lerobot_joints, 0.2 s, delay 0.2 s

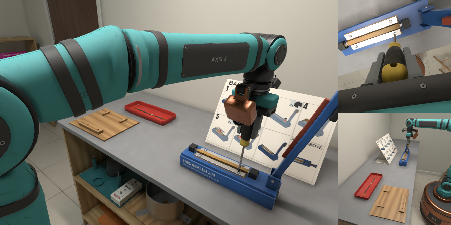R joints 33 -3 95 0 88 169, 531 -309 219, 0 0 -100, -38 -92 0, 33. Base. Camera -42 -281 518, 85 32 -42, 36 -93 2
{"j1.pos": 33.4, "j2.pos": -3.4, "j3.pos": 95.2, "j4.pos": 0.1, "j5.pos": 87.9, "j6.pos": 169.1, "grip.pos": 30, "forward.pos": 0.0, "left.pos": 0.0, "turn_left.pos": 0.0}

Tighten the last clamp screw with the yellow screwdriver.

{"j1.pos": 33.5, "j2.pos": -3.4, "j3.pos": 94.8, "j4.pos": 0.4, "j5.pos": 88.3, "j6.pos": 129.1, "grip.pos": 21, "forward.pos": 0.0, "left.pos": 0.0, "turn_left.pos": 0.0}
